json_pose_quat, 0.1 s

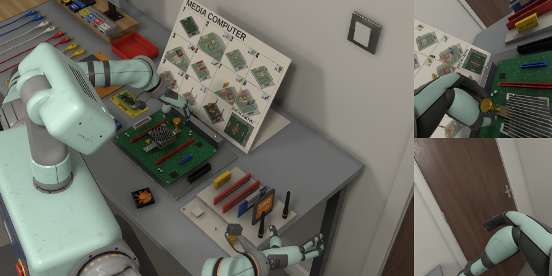R 439 -176 257, 72 60 -34, 67 -74 11, 81, tips 13 -10 103, 18 89 104, 3 90 105. L 456 414 64, -1 1 -100, -91 42 1, 26, tips 13 -20 104, 18 -58 105, 3 -59 105. Base. Camera -85 -733 1306, 34 61 -72, 88 -48 1
{"right": {"position": [0.439, -0.176, 0.257], "rotation": [0.162, -0.752, -0.326, -0.549], "gripper": 0.081, "thumb": [0.013, -0.010, 0.103], "index": [0.018, 0.089, 0.104], "middle": [0.003, 0.090, 0.105]}, "left": {"position": [0.456, 0.414, 0.064], "rotation": [0.004, 0.540, -0.842, -0.006], "gripper": 0.026, "thumb": [0.013, -0.020, 0.104], "index": [0.018, -0.058, 0.105], "middle": [0.003, -0.059, 0.105]}, "base": [0.000, 0.000, 0.000]}

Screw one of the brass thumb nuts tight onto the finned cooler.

{"right": {"position": [0.440, -0.176, 0.257]}, "left": {"position": [0.457, 0.413, 0.063], "rotation": [0.003, 0.724, -0.689, -0.001], "index": [0.017, -0.058, 0.105]}}
